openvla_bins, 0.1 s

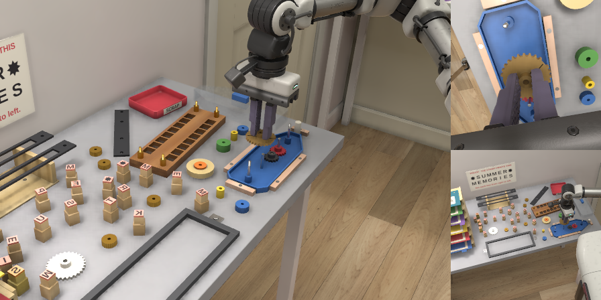R 67 -37 1042, -5 85 53, -86 -31 42, 15. Camera 602, 5 -85 -53

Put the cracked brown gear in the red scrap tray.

116 119 138 128 128 128 22
